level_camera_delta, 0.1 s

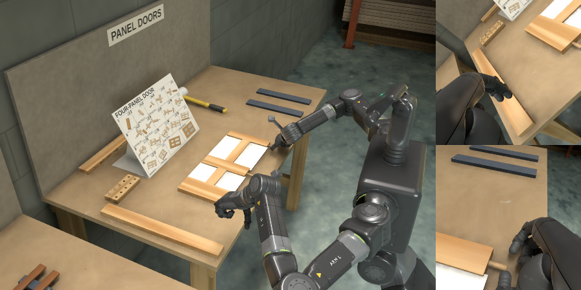R 265 1084 1573, -42 87 26, 52 0 86, 15, tips 17 26 107, 17 68 108, 7 44 74, -10 40 66, -21 39 59. L 62 952 973, 0 100 0, 80 0 -61, 78, tips 16 1 124, 24 -90 125, 6 -95 125, -10 -40 66, -22 -39 59. Base. Camera 1100, 1 57 82, 100 -1 0

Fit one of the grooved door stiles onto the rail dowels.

R507479496500500500501t500499500i500500500m500500499r500500500l500500500 L478508508500481500497t500496500i500503500m500503500r500500500l500500500 B500500500
